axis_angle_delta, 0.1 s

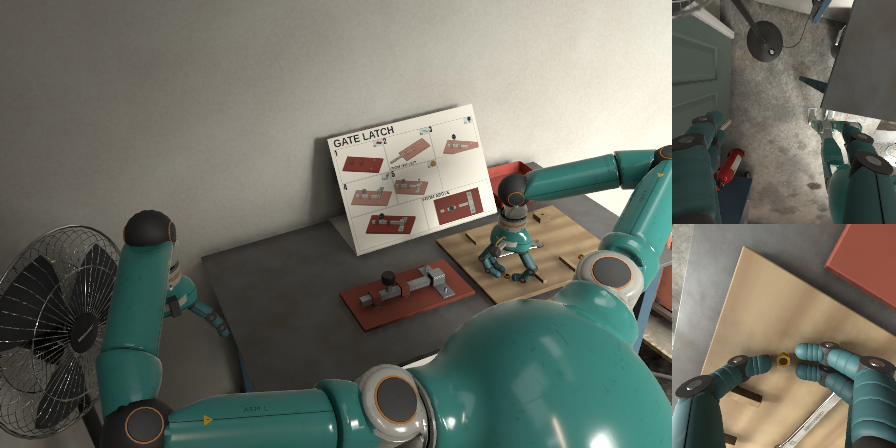R 393 -328 11, -1 0 -100, 93 37 -1, 22, tips 0 -21 129, 12 19 130, -12 19 130. L 399 423 207, 0 0 -100, 0 -100 0, 126, tips 0 75 145, 12 -74 147, -12 -74 147. Base. Camera -406 544 942, 73 -40 -55, -51 -86 -7

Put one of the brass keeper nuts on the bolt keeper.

right position: -0.1 -0.1 -0.2; rotation: -0.09 0.50 -0.86 0.2; gripper: 2.2; thumb: 0.0 0.3 0.0; index: 0.0 -0.2 0.0; middle: 0.0 -0.2 0.0
left position: 0.0 0.0 0.0
